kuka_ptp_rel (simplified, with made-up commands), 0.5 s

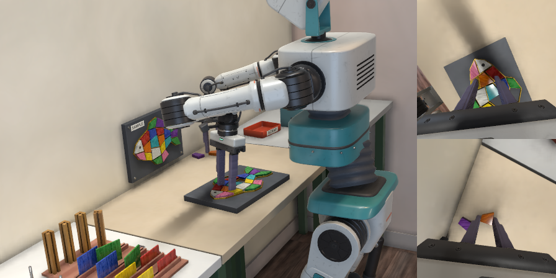R joints 79 26 -95 49 -91 76 -81, 607 -254 24, 0 1 -100, -97 -26 0, 36. L joints 81 25 -101 115 -106 85 -22, 359 86 45, 4 9 -99, 91 -40 0, 49. Torso joints 385. Base. Camera -524 1591 751, 50 -81 -30, -86 -51 -8

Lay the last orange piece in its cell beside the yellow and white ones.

R: PTP_REL {A1 5.17, A2 4.63, A3 -2.47, A4 18.09, A5 0.54, A6 2.49, A7 27.96}
R: GRIP(30.6)
L: PTP_REL {A1 1.87, A2 7.59, A3 1.19, A4 3.49, A5 2.01, A6 -0.45, A7 -4.60}
